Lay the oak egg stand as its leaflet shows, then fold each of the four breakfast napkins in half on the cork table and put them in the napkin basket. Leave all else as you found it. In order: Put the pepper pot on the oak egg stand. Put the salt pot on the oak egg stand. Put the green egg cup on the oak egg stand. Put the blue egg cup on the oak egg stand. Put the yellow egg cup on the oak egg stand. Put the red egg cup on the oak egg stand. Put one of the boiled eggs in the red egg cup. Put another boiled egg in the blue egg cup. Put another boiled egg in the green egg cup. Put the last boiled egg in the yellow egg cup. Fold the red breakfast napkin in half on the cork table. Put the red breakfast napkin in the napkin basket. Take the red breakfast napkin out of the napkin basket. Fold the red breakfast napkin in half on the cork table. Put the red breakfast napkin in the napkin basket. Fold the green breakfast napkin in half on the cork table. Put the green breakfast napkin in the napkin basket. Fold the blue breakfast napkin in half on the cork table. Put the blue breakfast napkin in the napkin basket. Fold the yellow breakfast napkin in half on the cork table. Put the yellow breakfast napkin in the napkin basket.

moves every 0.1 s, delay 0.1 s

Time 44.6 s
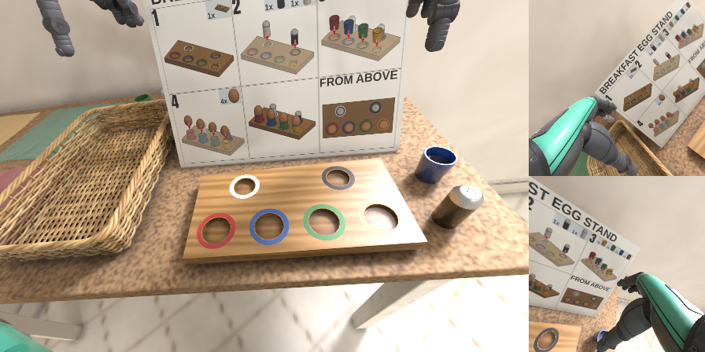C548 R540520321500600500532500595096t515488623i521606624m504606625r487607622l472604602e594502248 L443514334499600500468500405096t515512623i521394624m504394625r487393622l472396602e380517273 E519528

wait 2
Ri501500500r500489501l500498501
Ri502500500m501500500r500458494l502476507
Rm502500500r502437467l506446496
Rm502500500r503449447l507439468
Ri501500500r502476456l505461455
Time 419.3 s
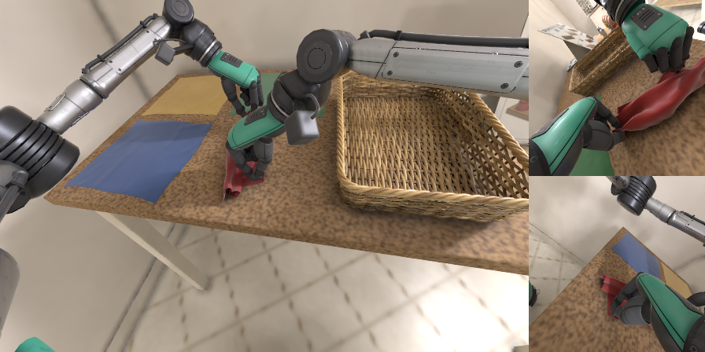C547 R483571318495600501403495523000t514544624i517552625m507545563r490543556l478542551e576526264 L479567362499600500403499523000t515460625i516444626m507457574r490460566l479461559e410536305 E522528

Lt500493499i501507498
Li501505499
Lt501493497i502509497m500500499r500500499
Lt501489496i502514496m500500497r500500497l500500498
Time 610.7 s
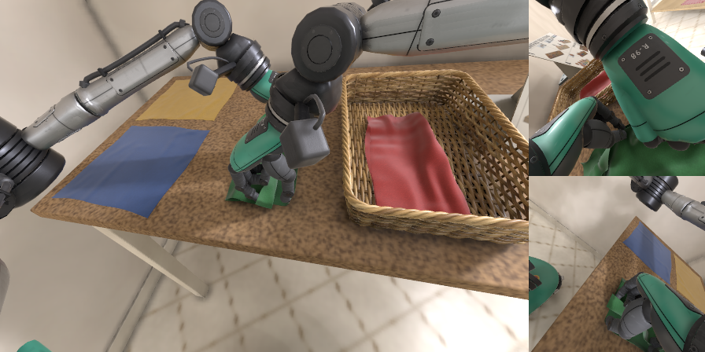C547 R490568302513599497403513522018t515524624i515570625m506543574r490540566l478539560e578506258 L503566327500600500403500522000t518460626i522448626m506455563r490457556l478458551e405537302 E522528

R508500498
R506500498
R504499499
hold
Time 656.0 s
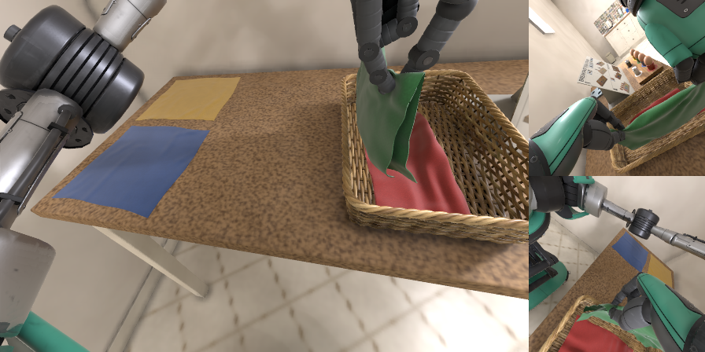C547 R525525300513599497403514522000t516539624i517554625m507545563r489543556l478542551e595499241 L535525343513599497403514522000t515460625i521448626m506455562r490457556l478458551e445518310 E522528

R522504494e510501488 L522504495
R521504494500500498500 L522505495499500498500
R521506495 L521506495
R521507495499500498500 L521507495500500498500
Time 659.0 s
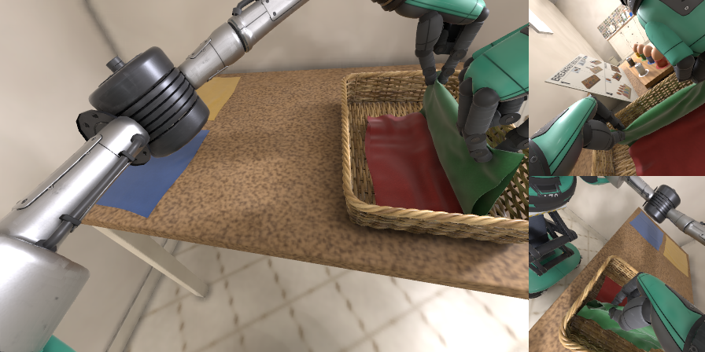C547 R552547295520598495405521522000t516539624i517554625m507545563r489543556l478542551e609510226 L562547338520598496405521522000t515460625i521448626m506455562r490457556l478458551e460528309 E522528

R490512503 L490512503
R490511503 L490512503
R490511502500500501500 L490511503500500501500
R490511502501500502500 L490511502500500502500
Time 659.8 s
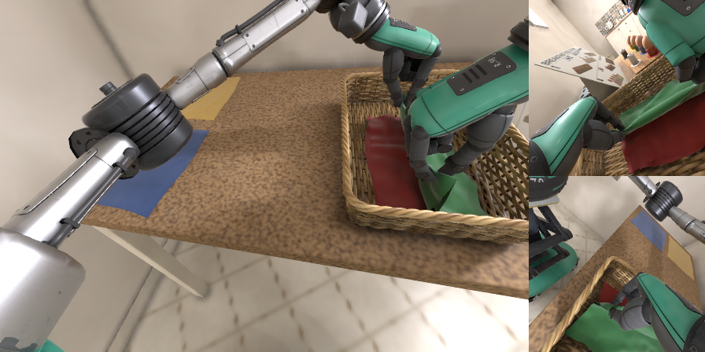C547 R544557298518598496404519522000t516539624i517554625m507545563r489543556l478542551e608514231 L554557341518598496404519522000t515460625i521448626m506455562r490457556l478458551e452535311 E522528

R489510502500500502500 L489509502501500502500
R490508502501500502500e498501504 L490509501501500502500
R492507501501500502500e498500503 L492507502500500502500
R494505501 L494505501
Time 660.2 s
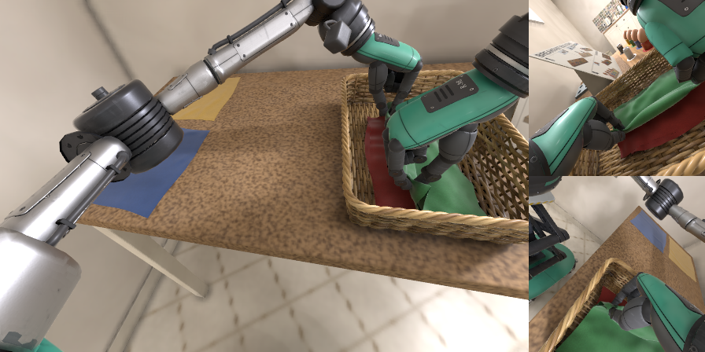C547 R539562299515599497404516522000t516539624i517554625m507545563r489543556l478542551e607515233 L549562342515599497404516522000t515460625i521448626m506455562r490457556l478458551e448536311 E522528

R496504500 L496503500500500501500
R497502500500500501500 L497502500
R499500500
hold
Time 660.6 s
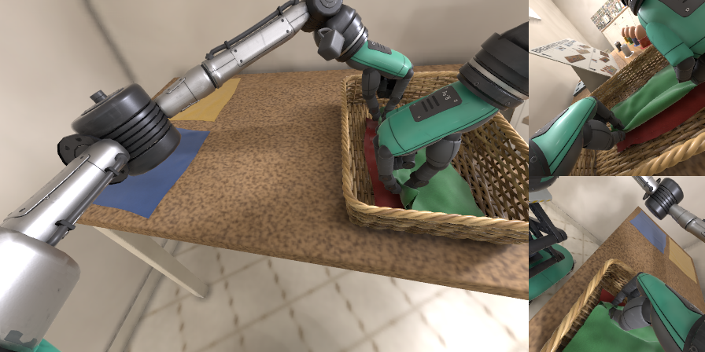C547 R537564300514599497403514522000t516539624i517554625m507545563r489543556l478542551e607516234 L547564343514599497403514522000t515460625i521448626m506455562r490457556l478458551e447537311 E522528

hold
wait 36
R499501500t501508497i501492497m500500501l500500501 L499501500t501486495i498515494m500500501
R498502500t500501499i500499499m500499505r500498504l501499503 L498502500t500495497i497506497m500501505r500501502l501501503
R498502500t499493501i498508501m500498509r501496505l501498507 Lt501507499i497493499m500502508r500502506l501503505
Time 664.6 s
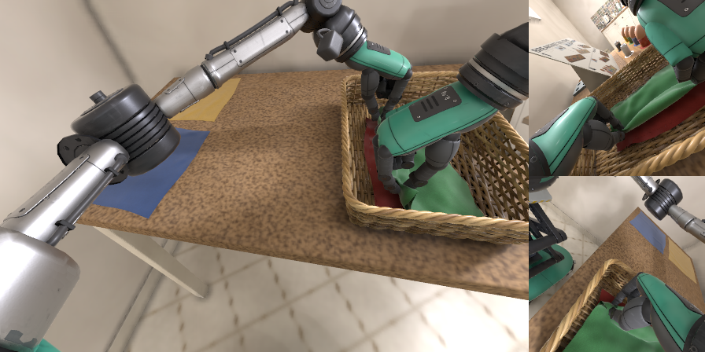C547 R537565300513599497403514522000t516539623i517554625m507545563r489543556l478542551e607516234 L547565343514599497403514522000t513461625i518448626m506455563r490457556l478458551e447537311 E522528

Rt499489501i498512501m500499506r500498508l501498505 Lt502511500i498486500m500503509r500502509l501502507
Rt499489501i498512501r500499506 L500500500t502512500i498485500m500500507r500502507
Rt500494500i499506500m500500502l500500502 Lt500507500i498491500r500501504l500500504
Rr500500502l500500502
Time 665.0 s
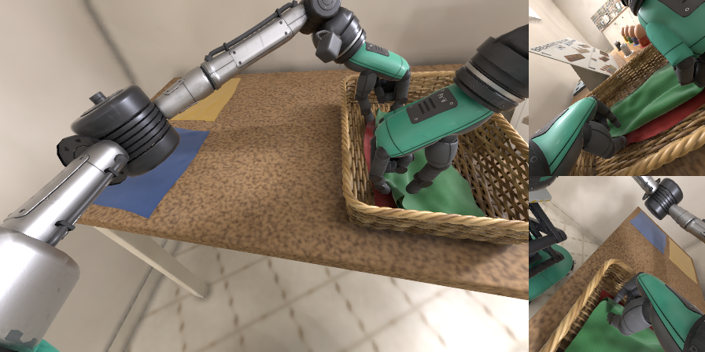C547 R537565300513599497403514522011t515529624i515565625m507544570r490540564l479540557e607516234 L547565343514599497403514522010t515471624i515435625m506457573r490460565l479460558e447537311 E522528

Rm500500502 Lr500500501
Rm499500502r500500501l500500501
R500499500m499500502l500500501
R500495500 L500495500
R500490500 L500490500501500501500
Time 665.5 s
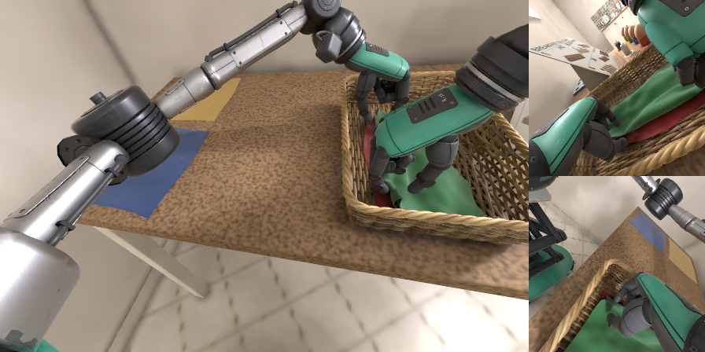C547 R537565300513599497403514522012t515528624i515566625m506543573r490540566l478540559e607516234 L547565343514599497403514522012t515473624i515434625m506456574r490460566l479461560e447537311 E522528

R499485499500500501500 L499484499
R499482499501500502500 L499481499500500502500
R497478501501500502500 L497478500500500502500
R494477502500500502500e496489502 L494477501501500502500
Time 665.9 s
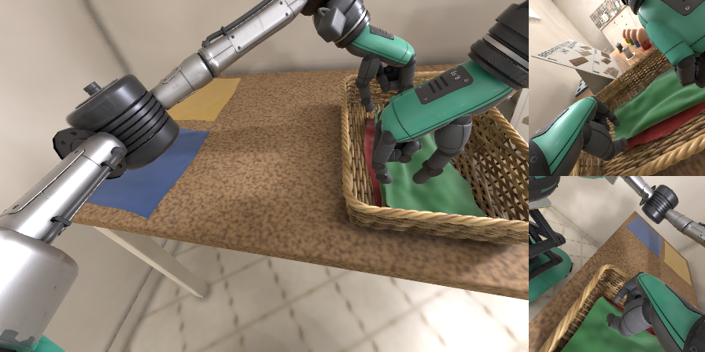C547 R536558300512599498403512522012t515528624i515566625m506543574r490540566l478540559e607515234 L546558343511599497403512522012t515473624i515434625m506456574r490460566l479461560e448534311 E522528

R488478502500500503500 L488477502501500503500
R483480503501500503500 L483480503500500503500e494486500
R481482504501500503500 L481481504500500503500
R479485504500500503500 L480484504501500503500
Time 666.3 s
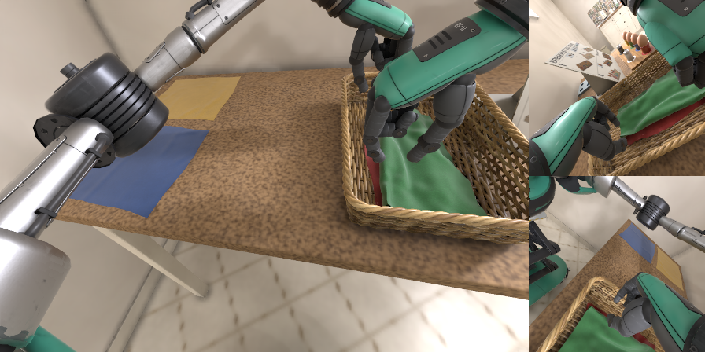C547 R531549301508600499403508522012t515528624i515566625m506543574r490540566l478540559e604511235 L540549344507600498403508522012t515473624i515434625m506456574r490460566l479461560e447529311 E522528

R478490504500500503500 L478490504
R477492505501500503500 L477492505500500502500
R476495504 L476495504500500503500
R476497504501501502500 L476496503501500503500
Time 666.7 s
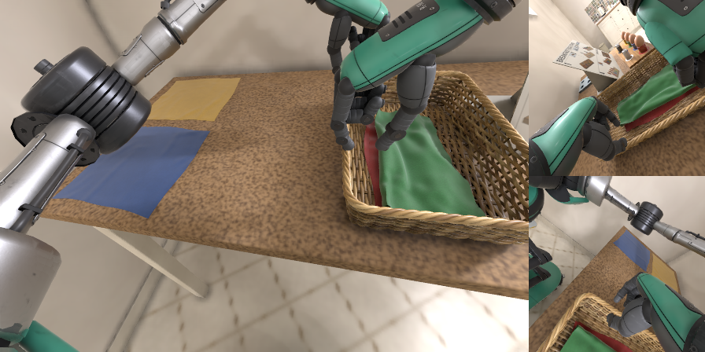C547 R521544303504600499402504522012t515528624i515566625m506543574r490540566l478540559e600509241 L531545346504600499403504522012t515473624i515434625m506456574r490460566l479461560e442526311 E522528

R478498504501501503500 L478497503501500502500
R481498503 L481498503500500502500
R486499502e493496506 L486499503
R491499501500500501500e495495504 L491499502500501501500
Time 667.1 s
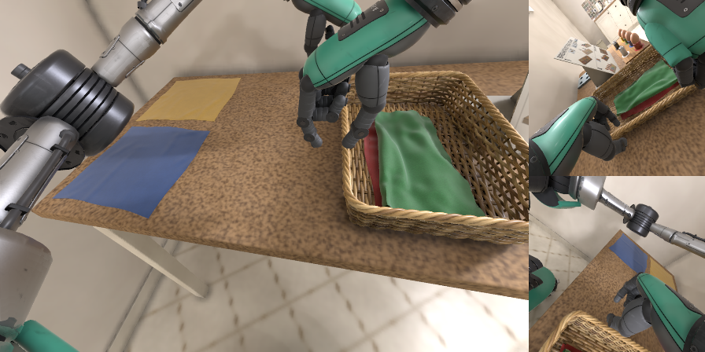C547 R512544305501600500403501523012t515528624i515566625m506543574r490540566l478540559e596508246 L522544348501600500402501522012t515473624i515434625m506456574r490460566l479461560e436526311 E522528

R495499501 L495499500e497496500
L498499500500500501500
hold
hold
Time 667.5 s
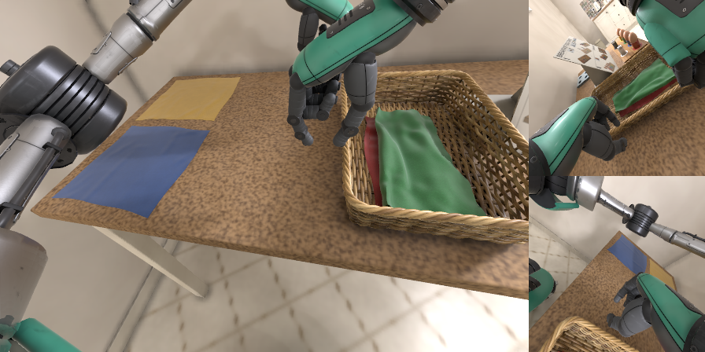C547 R510543305500600500403500523012t515528624i515566625m506543574r490540566l478540559e594507247 L519543348500600500403500523012t515473624i515434625m506456574r490460566l479461560e434525311 E522528

R494501500t500496500i500503500 L495501499t500503500i500497500
R487502501t500492500i500507500 L488502499t500507500i500493500
R479503502 L480503500t500507500i500493500
R474505502 L474504500
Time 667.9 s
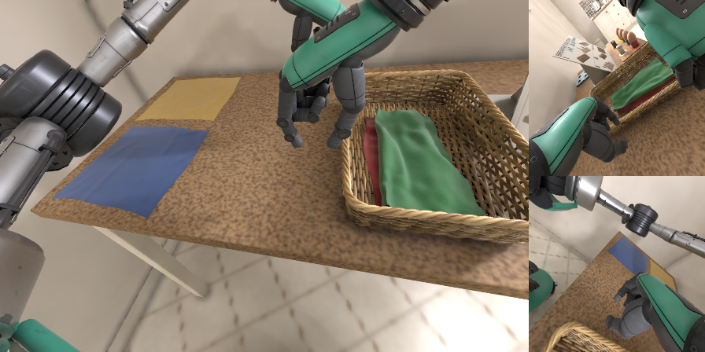C547 R506544306500600499403500523019t515523624i515571625m506543574r490540566l478540559e593507248 L516544348500600500403500522019t515477624i515430625m506456574r490460566l479461560e432525311 E522528

R468506503 L469506500
R465506503e477495516 L466506500
R463507503501500500500e475494515 L464507500
R463507503e473496515 L464507500
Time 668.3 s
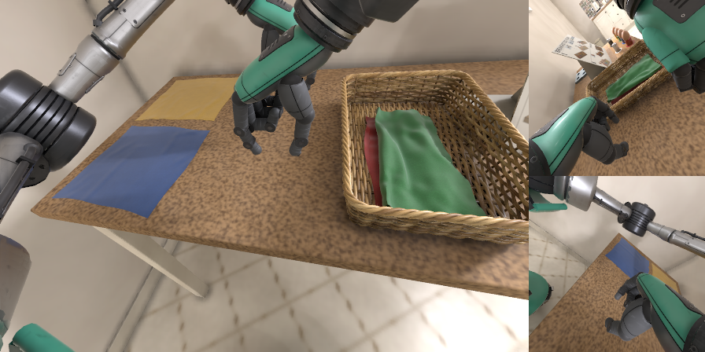C547 R492547307500600499403501522023t515520624i515573625m506543574r490540566l478540559e584506254 L503547349500600500403500522023t515480624i515427625m506456574r490460566l479461560e421529309 E522528

R463507503e473498514 L465507500
R464507504e473499513 L465506500
R464506504e471499512 L465506500500500500500
R464506503e470500511 L465507500
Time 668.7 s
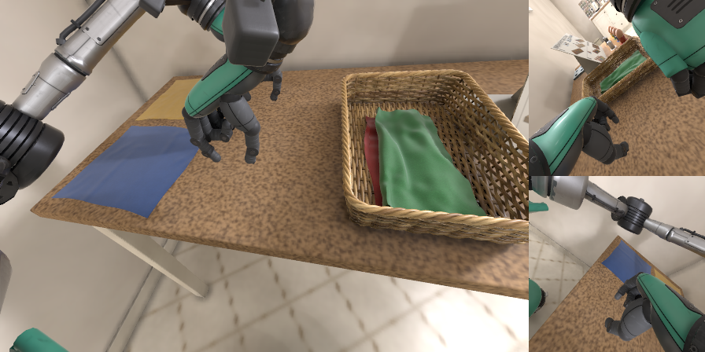C547 R476550309501600500403501522023t515520624i515573625m506543574r490540566l478540559e572505261 L487550349500600500403500522023t515480624i515427625m506456574r490460566l479461560e409531304 E522528

R467506502e473501509 L469506500
R473505503e477502507 L474505500
R480503502e483501504 L481503500
R486502501e488501503 L487502500
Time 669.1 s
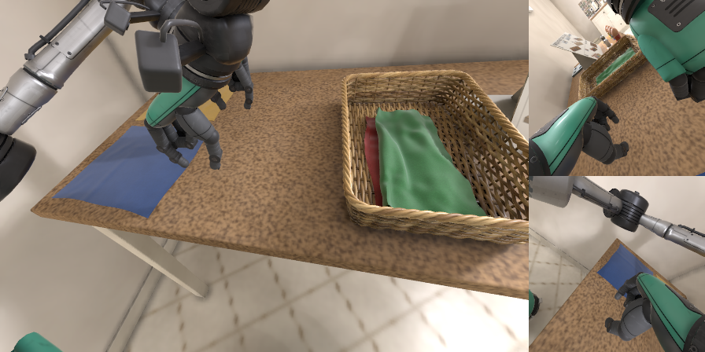C547 R463553311501600500403501522023t515520624i515573625m506543574r490540566l478540559e560505265 L475553349500600500403500522023t515480624i515427625m506456574r490460566l479461560e401532299 E522528

R493500500 L493500500
hold
R500500500
hold
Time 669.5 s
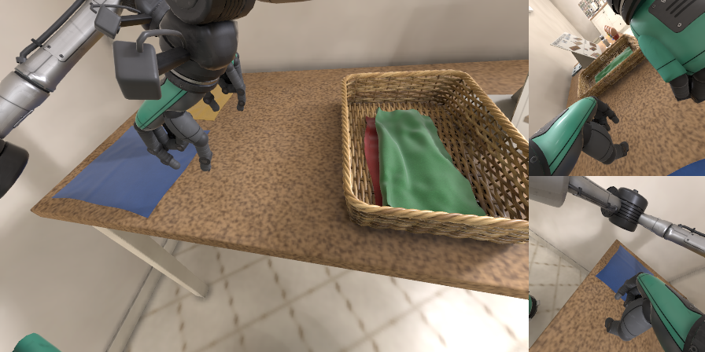C547 R460553311500600500403500522023t515520624i515573625m506543574r490540566l478540559e556505266 L472553349500600500403500522023t515480624i515427625m506456574r490460566l479461560e399532298 E522528

hold
B499505500
B497514500
B495525500
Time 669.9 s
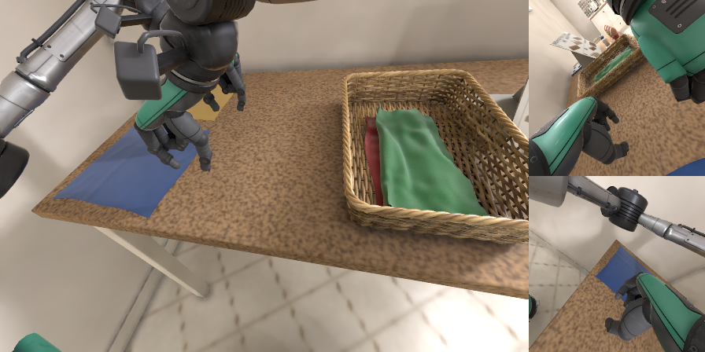C547 R460553311500600500403500523023t515520624i515573625m506543574r490540566l478540559e556505266 L472553349500600500403500522023t515480624i515427625m506456574r490460566l479461560e399532298 E522528

B493534500
B492541500
B491546500
B490549500
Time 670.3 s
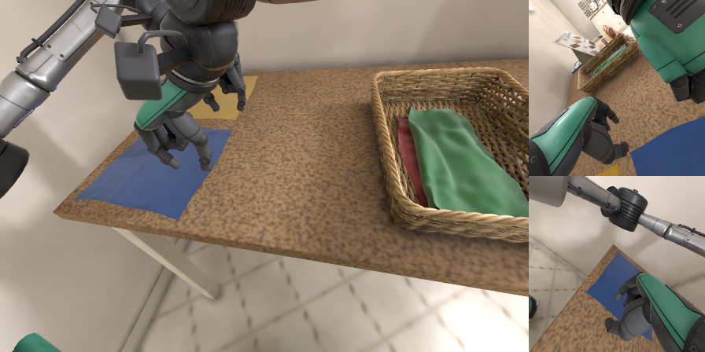C547 R460553311500600500403500522023t515520624i515573625m506543574r490540566l478540559e559505265 L472553349500600500403500522023t515480624i515427625m506456574r490460566l479461560e401532298 E522528

B490551500
B490551500
B491548500
B492542500
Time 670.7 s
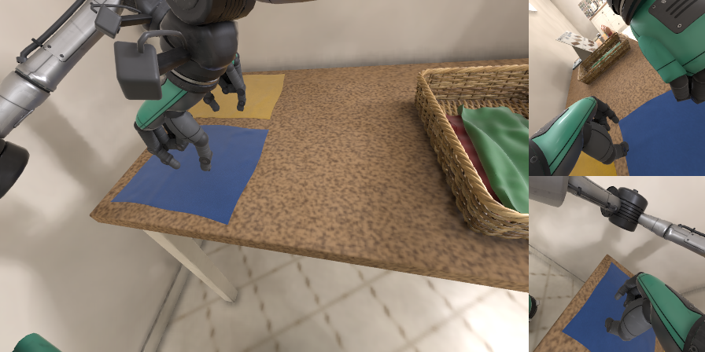C547 R460553311500600500403500522023t515520624i515573625m506543574r490540566l478540559e559505265 L472553349500600500403500522023t515480624i515427625m506456574r490460566l479461560e402532297 E522528

B493534500
B494526500
B496517501
hold
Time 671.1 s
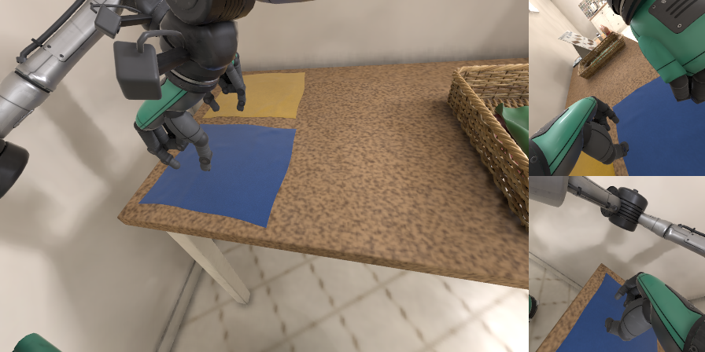C547 R460553311500600500403500522023t515520624i515573625m506543574r490540566l478540559e558505266 L472553349500600500403500522023t515480624i515427625m506456574r490460566l479461560e400532298 E522528

hold
hold
hold
hold
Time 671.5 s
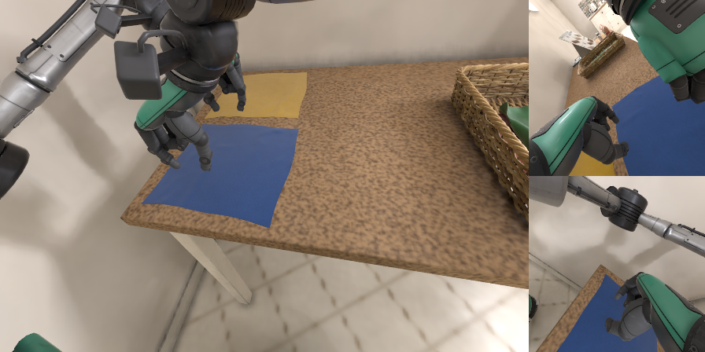C547 R460553311500600500403500523023t515520624i515573625m506543574r490540566l478540559e556505266 L472553349500600500403500522023t515480624i515427625m506456574r490460566l479461560e398532298 E522528

R500502500 L500502500
R502505500500501500500 L502505500500501500500
R503508501500502500500 L504509500500502500500
R503511502500503500500e504508502 L504511501500503500500
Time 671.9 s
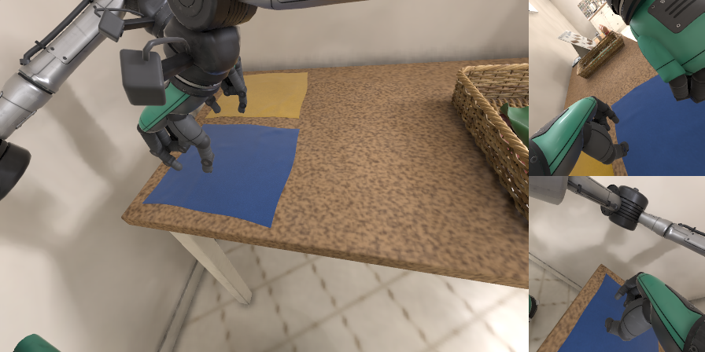C547 R460554311500600500403500523023t515520624i515573625m506543574r490540566l478540559e557506266 L472554349500600500403500523023t515480624i515427625m506456574r490460566l479461560e399533298 E522528

R503513502500503500500e505512503 L504513501500503501500
R503514502500503500500e505515504 L505514501500503501500
R503514501500503499500e504516504 L505515500500503500500
R504515501500503499500 L505516501500503500500
